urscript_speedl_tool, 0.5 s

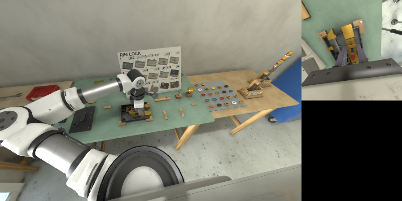R -62 488 338, 0 100 -1, 13 -1 -99, 30. Base. Head -10 50. Camera 549, 0 77 64, 100 0 0

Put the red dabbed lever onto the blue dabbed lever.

speedl(in_tool([0.010, -0.003, 0.023, 0.01, -0.01, -0.05]), a=5)
rq_move(255)
set_base([0.000, 0.000, 0.000])
set_head([0.00, 0.00])
